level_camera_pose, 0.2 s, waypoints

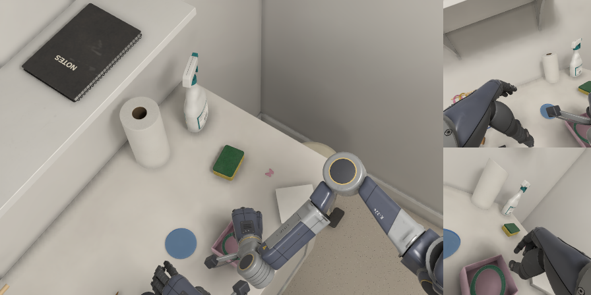R -30 1431 570, -8 94 34, -9 -35 93, 8, tips 15 30 124, 15 63 125, 6 44 74, -10 40 66, -21 39 60. L -149 1264 367, -6 88 47, 80 32 -50, 96, tips 15 12 123, 21 -106 124, 4 -106 125, -13 -107 122, -28 -104 102. Camera 1523, -5 87 49, 100 5 0
R492858392492594534491465593008t500500500i500500500m500500500r500500500l500500500 L463816342494588547580532450096t500500500i500500500m500500500r500500500l500500500

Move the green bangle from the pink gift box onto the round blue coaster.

R489863391494593537486463592010t500499500i500502500r500500501l500500501
